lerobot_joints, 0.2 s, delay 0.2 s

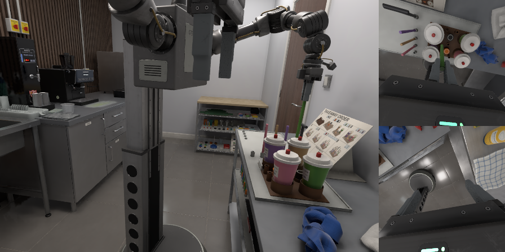R joints -9 125 11 117 -73 30 128, 371 -512 461, 0 0 -100, 0 -100 0, 110. L joints 114 16 -117 89 -71 24 -4, 569 159 367, -1 0 -100, 26 -97 0, 11. Torso joints 903. Base. Camera 462 -822 463, -37 89 -27, 92 39 5
{"right_j1.pos": -9.1, "right_j2.pos": 124.5, "right_j3.pos": 10.9, "right_j4.pos": 116.8, "right_j5.pos": -73.0, "right_j6.pos": 29.9, "right_j7.pos": 127.6, "right_grip.pos": 100, "left_j1.pos": 113.8, "left_j2.pos": 15.8, "left_j3.pos": -116.9, "left_j4.pos": 88.5, "left_j5.pos": -70.8, "left_j6.pos": 23.9, "left_j7.pos": -4.1, "left_grip.pos": 10, "t1.pos": 902.6, "forward.pos": 0.0, "left.pos": 0.0, "turn_left.pos": 0.0}

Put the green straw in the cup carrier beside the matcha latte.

{"right_j1.pos": -9.0, "right_j2.pos": 124.5, "right_j3.pos": 10.9, "right_j4.pos": 116.9, "right_j5.pos": -73.0, "right_j6.pos": 29.9, "right_j7.pos": 127.6, "right_grip.pos": 100, "left_j1.pos": 105.1, "left_j2.pos": 2.9, "left_j3.pos": -122.5, "left_j4.pos": 63.9, "left_j5.pos": -67.5, "left_j6.pos": 27.3, "left_j7.pos": -13.1, "left_grip.pos": 7, "t1.pos": 902.6, "forward.pos": 0.0, "left.pos": 0.0, "turn_left.pos": 0.0}
